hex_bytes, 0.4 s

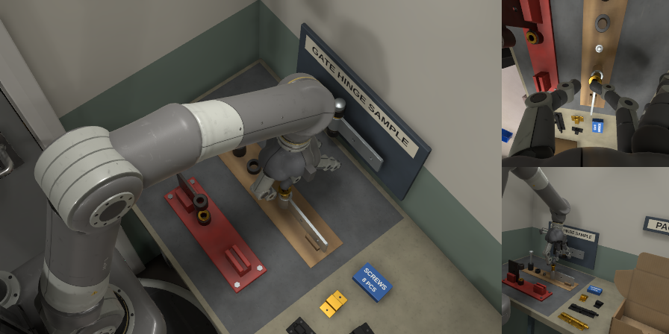R 46 1111 494, -11 99 -9, 79 14 60, 15, tips 0 -20 176, 30 125 157, 0 18 178, -30 125 157. Camera 1227, -1 90 44, 100 1 0

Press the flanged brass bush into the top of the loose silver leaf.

7EB81087E800800800E5D800800800800800800800800800800800800
